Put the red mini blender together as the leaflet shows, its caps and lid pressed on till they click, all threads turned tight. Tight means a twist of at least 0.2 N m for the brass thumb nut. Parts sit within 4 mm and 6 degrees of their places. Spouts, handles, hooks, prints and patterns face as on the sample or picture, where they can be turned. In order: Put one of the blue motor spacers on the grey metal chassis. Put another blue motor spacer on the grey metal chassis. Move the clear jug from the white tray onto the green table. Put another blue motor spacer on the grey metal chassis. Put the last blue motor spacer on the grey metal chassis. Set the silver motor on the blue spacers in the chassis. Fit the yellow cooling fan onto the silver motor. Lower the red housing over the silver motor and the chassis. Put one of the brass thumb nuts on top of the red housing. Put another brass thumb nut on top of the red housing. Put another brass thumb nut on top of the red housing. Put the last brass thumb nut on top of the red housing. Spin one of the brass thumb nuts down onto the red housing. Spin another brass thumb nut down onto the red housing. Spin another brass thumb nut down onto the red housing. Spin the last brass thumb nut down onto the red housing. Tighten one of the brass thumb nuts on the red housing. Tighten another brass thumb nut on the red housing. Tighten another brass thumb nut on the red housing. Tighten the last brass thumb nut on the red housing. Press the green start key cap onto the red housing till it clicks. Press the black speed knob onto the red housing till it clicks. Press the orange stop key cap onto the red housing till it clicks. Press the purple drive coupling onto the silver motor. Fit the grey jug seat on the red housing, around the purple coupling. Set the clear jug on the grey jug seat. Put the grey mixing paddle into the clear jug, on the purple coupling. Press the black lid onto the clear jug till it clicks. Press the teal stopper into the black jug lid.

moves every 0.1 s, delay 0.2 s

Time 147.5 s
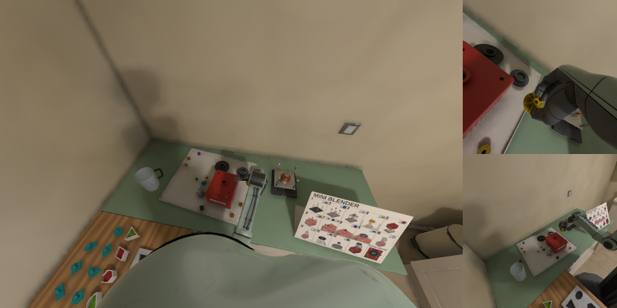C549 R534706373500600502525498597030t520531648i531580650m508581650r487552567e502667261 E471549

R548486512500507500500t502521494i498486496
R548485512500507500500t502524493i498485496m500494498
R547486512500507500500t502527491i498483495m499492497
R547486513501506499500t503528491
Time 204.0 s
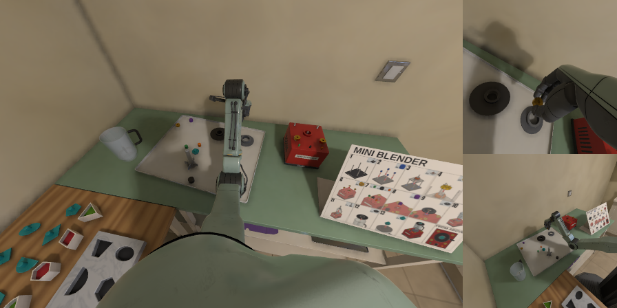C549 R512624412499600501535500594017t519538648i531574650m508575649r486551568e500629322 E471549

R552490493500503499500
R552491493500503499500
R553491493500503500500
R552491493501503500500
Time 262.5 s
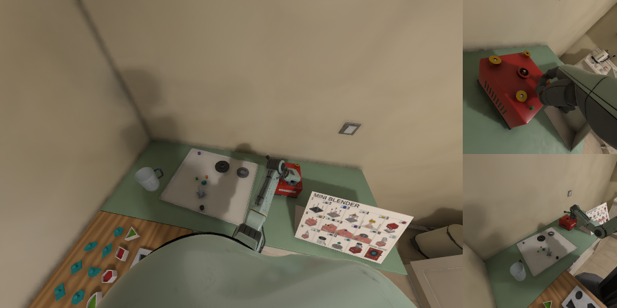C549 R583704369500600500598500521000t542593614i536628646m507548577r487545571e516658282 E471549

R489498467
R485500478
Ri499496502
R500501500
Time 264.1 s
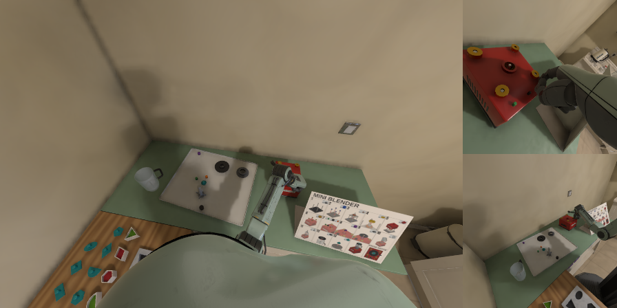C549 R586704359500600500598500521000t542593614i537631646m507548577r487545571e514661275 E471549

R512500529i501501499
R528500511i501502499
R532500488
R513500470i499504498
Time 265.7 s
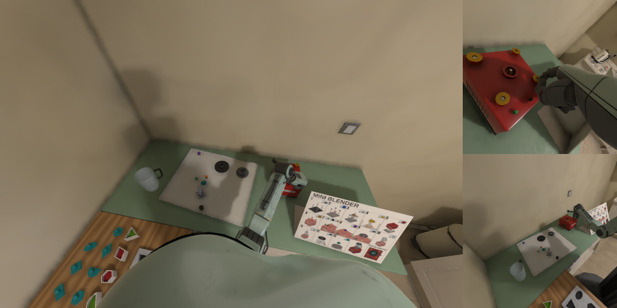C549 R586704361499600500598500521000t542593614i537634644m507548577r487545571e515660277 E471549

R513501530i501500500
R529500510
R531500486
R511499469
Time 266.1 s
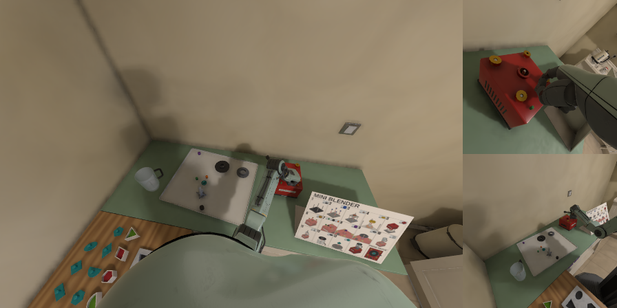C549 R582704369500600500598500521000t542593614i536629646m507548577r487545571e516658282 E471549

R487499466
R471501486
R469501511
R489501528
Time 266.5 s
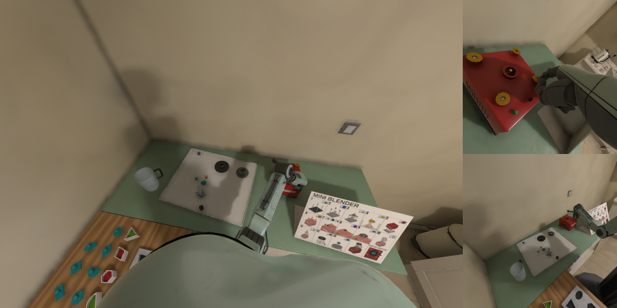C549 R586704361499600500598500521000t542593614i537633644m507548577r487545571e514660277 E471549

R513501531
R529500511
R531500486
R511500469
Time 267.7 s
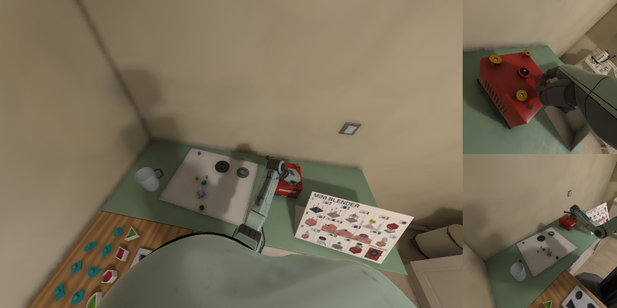C549 R582704369500600500598500521000t542593614i537629646m507548577r487545571e516658282 E471549

R487499466
R471501486
R469501511
R489501528
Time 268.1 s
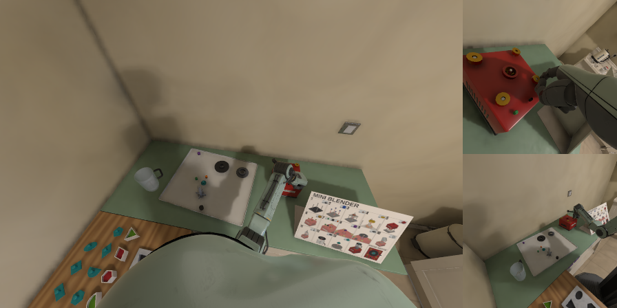C549 R586704361499600500598501521000t542593614i537633644m507548577r487545571e515660277 E471549

R513501530
R529500510
R531500486
R511499470
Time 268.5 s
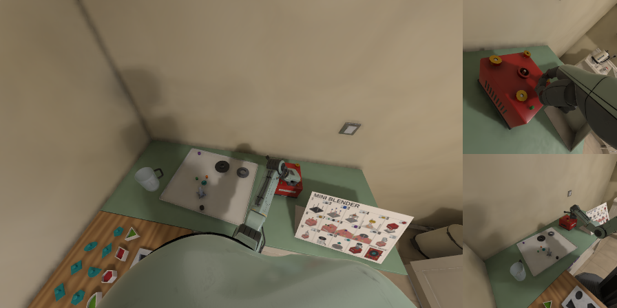C549 R582704369500600500598500521000t542593614i537630646m507548577r487545571e516658282 E471549

R489499466
R486500478
R493501493
hold
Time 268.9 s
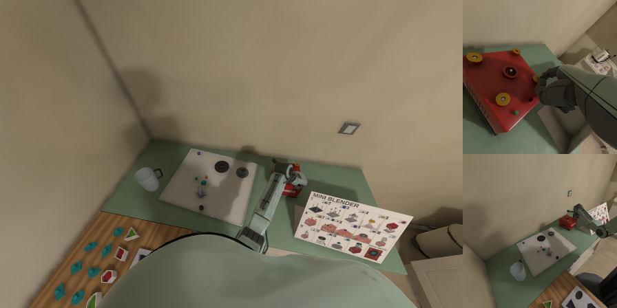C549 R587704361499600500598501521000t542593614i537633644m507548577r487545571e515660277 E471549

hold
R501500499
hold
R491499504
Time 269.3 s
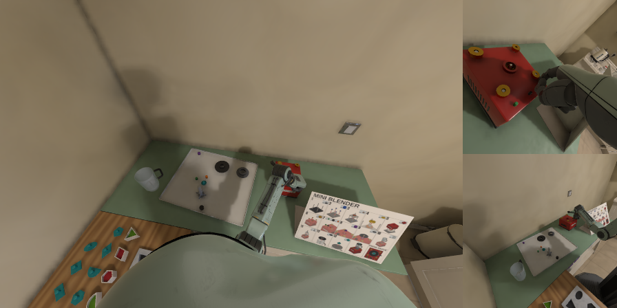C549 R586704359500600500598500521000t542593614i537632645m507548577r487545571e514661274 E471549

R478500513
R482500523
R501500531
R520499521
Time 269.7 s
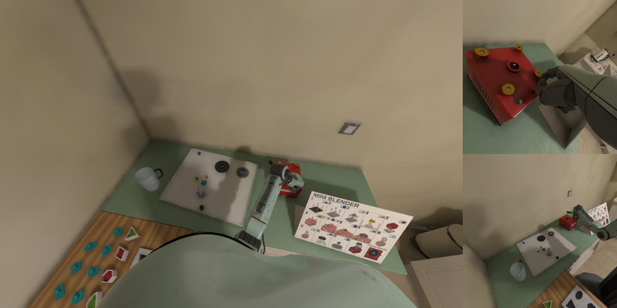C549 R582704361500600500598500521000t542593614i535632645m507548577r487545571e513661276 E471549

R533500499i502505498
R525500478i500505498
R502500465i498505498
R479500474i497501500
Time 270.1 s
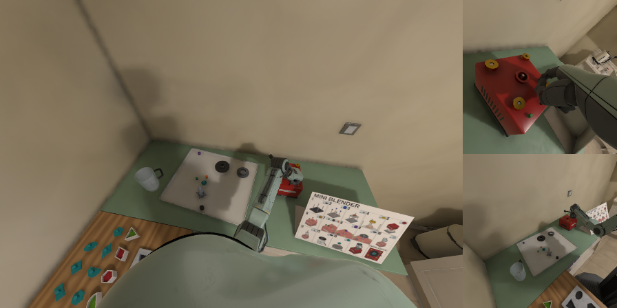C549 R587704368500600500598500522000t542593614i540628646m507548577r487545571e518657282 E471549

R467500498i497499501
R477500520i499499501
R501502533i500497501
R522501524i502498501
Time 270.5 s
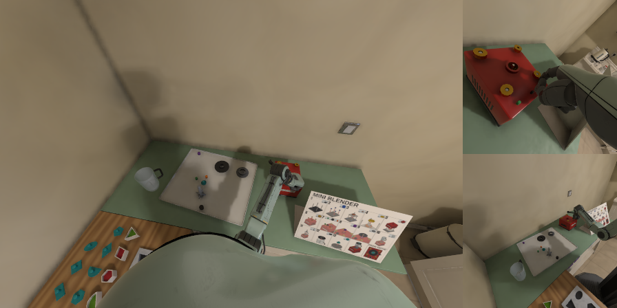C549 R582704362500600501598500521000t542593614i536635644m507548577r487545571e513661277 E471549

R534500500
R523500477i501503499
R499498466
R486499471
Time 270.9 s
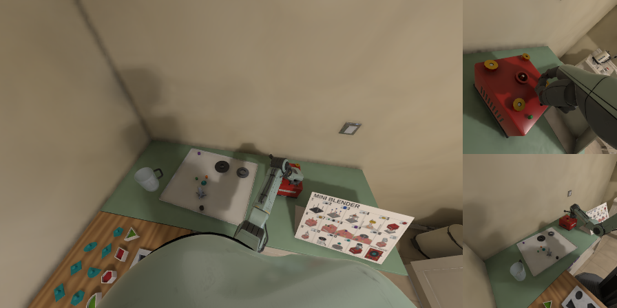C549 R587704368500600499598500522000t542593614i538631645m507548577r487545571e517657282 E471549

R489500487i499497501
R497501498
hold
hold
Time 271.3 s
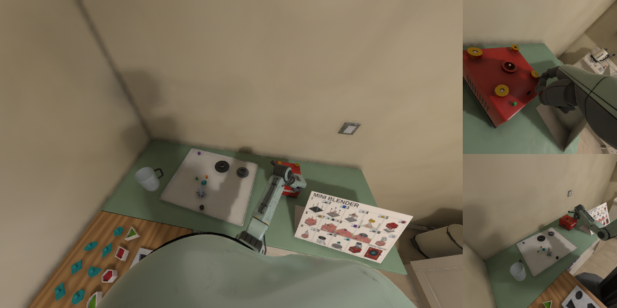C549 R586704359500600501598500521000t542593614i537632645m507548577r487545571e515661276 E471549

hold
R499490500
R500482505
R504481518
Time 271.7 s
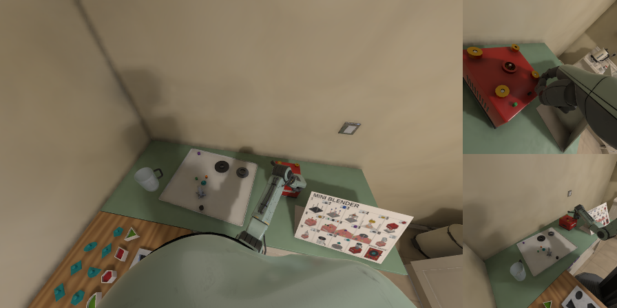C549 R586704359500600500598500521000t542593614i537632645m507548577r487545571e514661275 E471549

R507486531
R509491540
R509497542
R508503539
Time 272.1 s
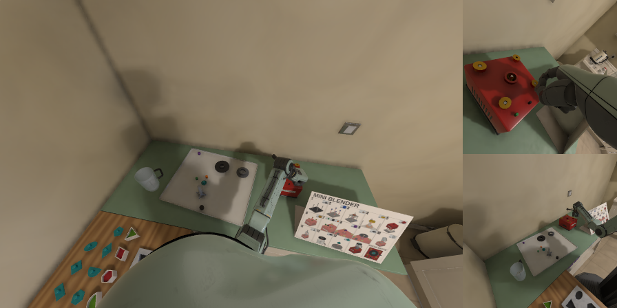C549 R587697366500600500598500521000t542593614i537632645m507548577r487545571e518657282 E471549

R507509533
R504515520
R501517508
R500512501
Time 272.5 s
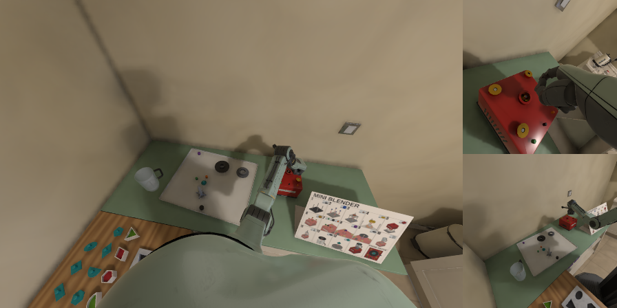C549 R591698383499600499598501521000t542593614i537632645m507548577r487545571e523648297 E471549

hold
hold
hold
hold
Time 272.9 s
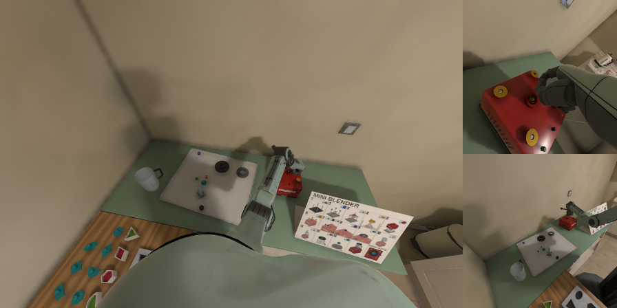C549 R591703385500600500598500521000t542593614i537632645m507548577r487545571e524646298 E471549

hold
R500501501
R500501502
hold
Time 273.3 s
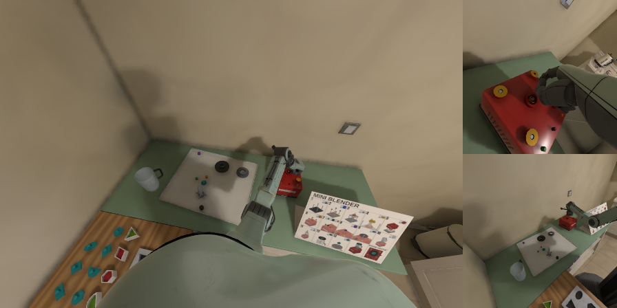C549 R591703385500600500598500521000t542593614i537632645m507548577r487545571e524647298 E471549

hold
hold
R485499509
R473499519
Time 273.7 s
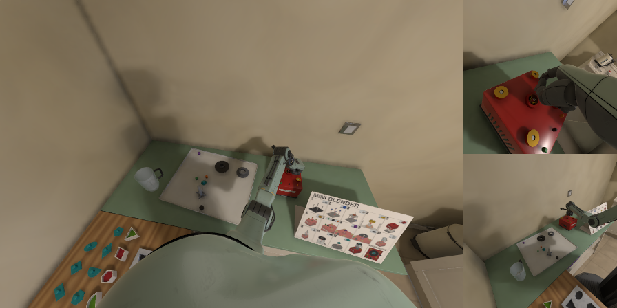C549 R592703386500600500598500521000t542593614i537632645m507548577r487545571e524646298 E471549

R486499525500500499500
R506499530
R523500518i503503499
R533500496
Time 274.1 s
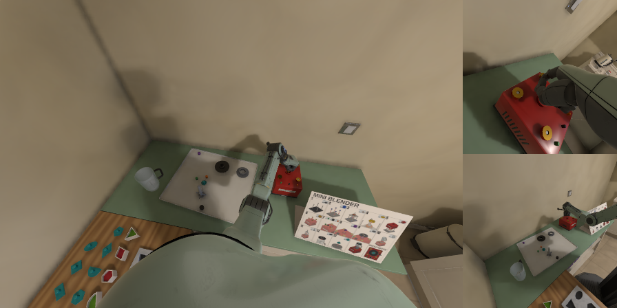C549 R587703396500600500598500521000t542593614i535627647m507548577r487545571e524640307 E471549

R522500477
R500499468
R481499475i499500500
R469500498i499498501
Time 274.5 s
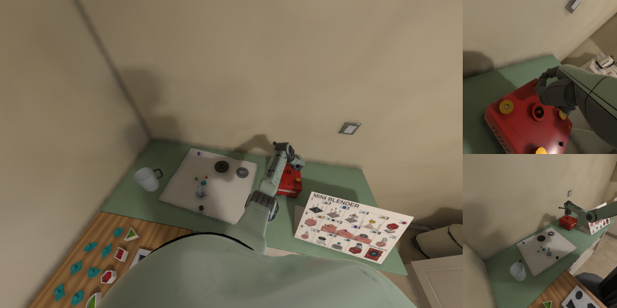C549 R594703391500600500598500521000t542593614i538633644m507548577r487545571e526639305 E471549

R474501518
R496502529
R514501529
R526499510
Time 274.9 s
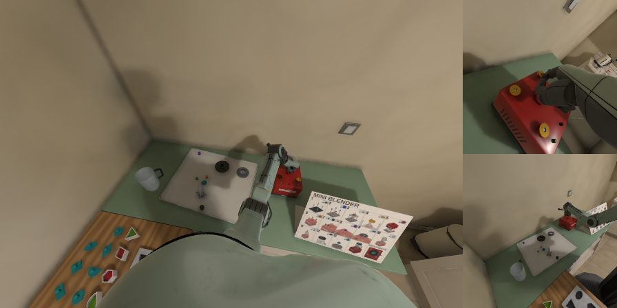C549 R585703392501600500598499521000t542593614i536631645m507548577r487545571e522645301 E471549

R531499487i501504498
R515499473
R493499469i498500500
R477500482
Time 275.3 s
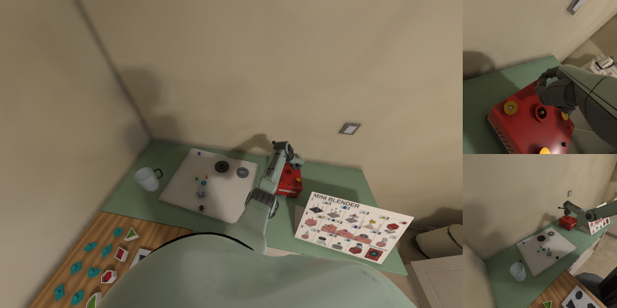C549 R594703392500600500598500522000t542593614i538633644m507548577r487545571e526640304 E471549

R468501505i499498501
R480501521
R501501530
R518501524i501500500
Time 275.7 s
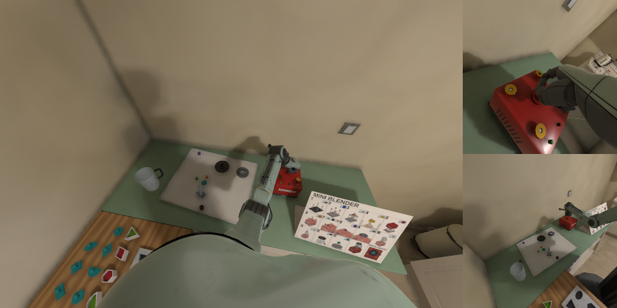C549 R586703390500600500598499521000t542593614i535632645m507548577r487545571e522646300 E471549

R529499503
R528499483i501504499
R509500471i499502499
R488500470
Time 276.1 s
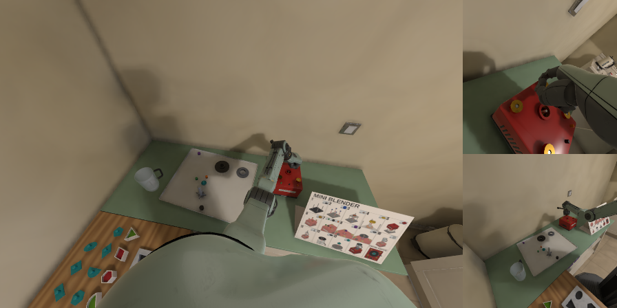C549 R593703395500600500598500522000t542593614i539632645m507548577r487545571e526637307 E471549

R473500488
R469500511i500498501
R486501525
R507501531
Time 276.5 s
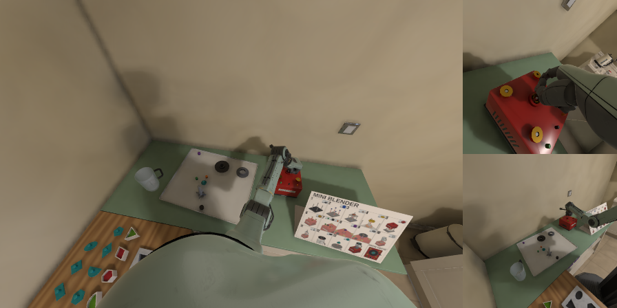C549 R588703388500600500598500521000t542593614i535633644m507548577r487545571e523646300 E471549

R522501518
R531499497
R522499479i500503499
R501499469
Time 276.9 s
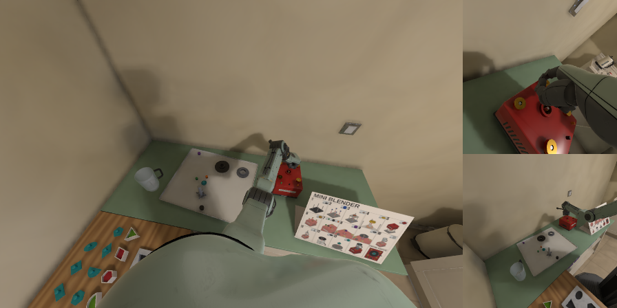C549 R591704396500600500598500521000t542593614i538630646m507548577r487545571e525638307 E471549

R483500473
R471500495
R473501517i500498500
R493501528
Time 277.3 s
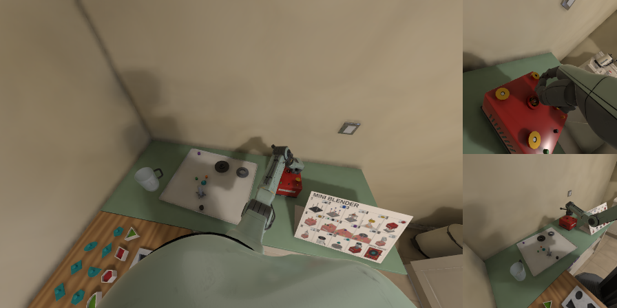C549 R588703388500600501598500521000t542593614i536633645m507548577r487545571e522646300 E471549

R511501531i503499500
R525500513i502502499
R532499490
R517499475i500502500
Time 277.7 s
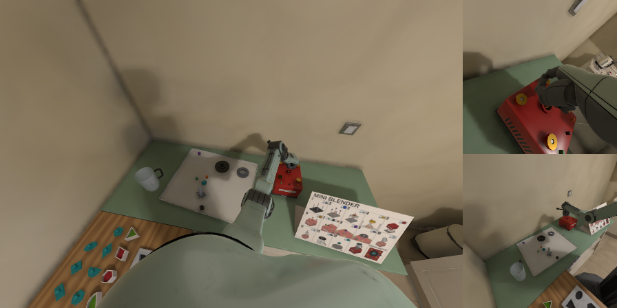C549 R589703397501600500598499521000t542593614i536629646m507548577r487545571e524639307 E471549

R495499468i498503500
R478500479i498500501
R469501502
R478501520i500499500
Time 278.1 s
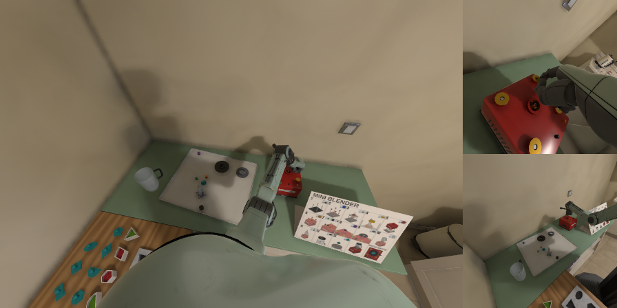C549 R592703388500600500598500521000t542593614i537633645m507548577r487545571e525644302 E471549

R499501530i502500500
R517501526i503500499
R528499506i503504498
R529499485i501504498
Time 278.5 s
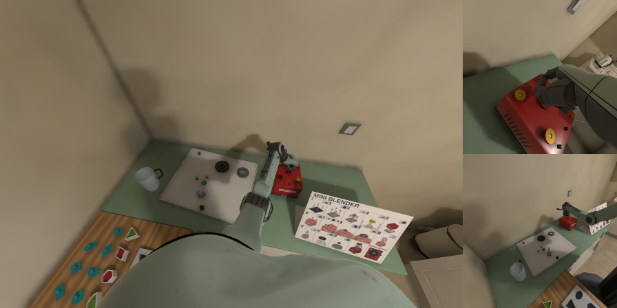C549 R587704396501600500598499521000t542593614i536627647m507548577r487545571e523642305 E471549

R511499472
R489499469i498500500
R474500486
R469501509i499498501
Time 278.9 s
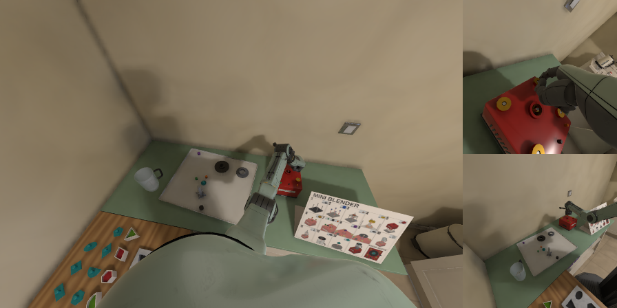C549 R593703390500600500598500521000t542593614i538634644m507548577r487545571e526641304 E471549

R485501524
R505501531i503498501
R520500520
R531499499
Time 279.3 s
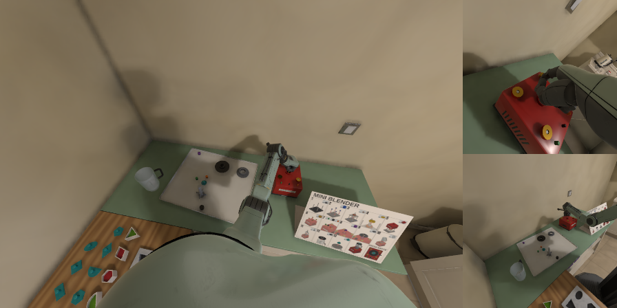C549 R586704394501600500598499521000t542593614i535628646m507548577r487545571e522644303 E471549

R524500480i500503499
R503499470
R487499471
R488500484
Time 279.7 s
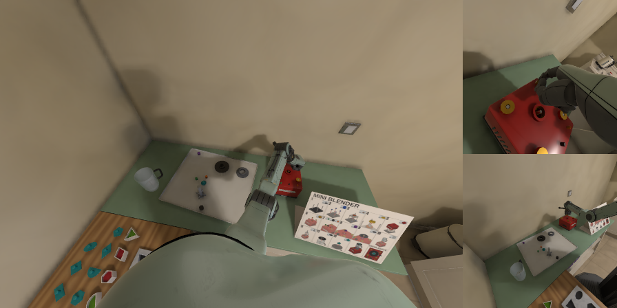C549 R594704392500600500598500522000t542593614i538634644m507548577r487545571e526639306 E471549

Ri500498501
hold
hold
hold
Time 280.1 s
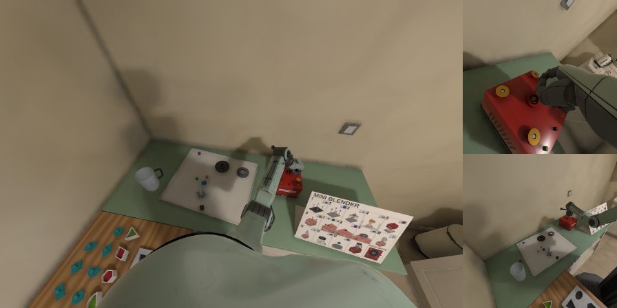C549 R592703386501600500598499521000t542593614i537632645m507548577r487545571e524646298 E471549

hold
R498498499
hold
R500500500
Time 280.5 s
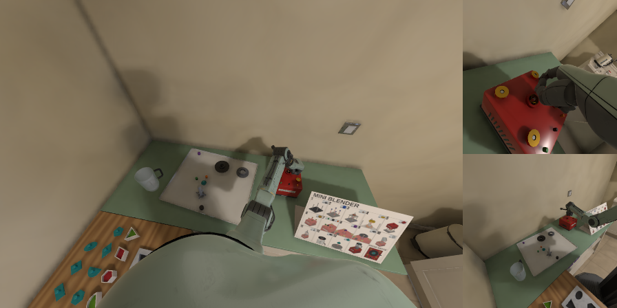C549 R591703386500600500598500521000t542593614i537632645m507548577r487545571e524646299 E471549

hold
hold
R485499508
R475500518
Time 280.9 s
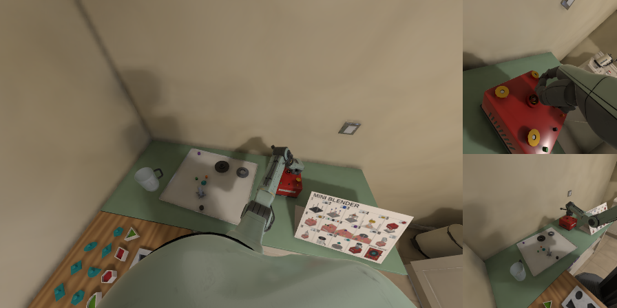C549 R591703386500600500598500521000t542593614i537632645m507548577r487545571e523647298 E471549

R488500525
R507500531
R523500516
R533499494i502504498
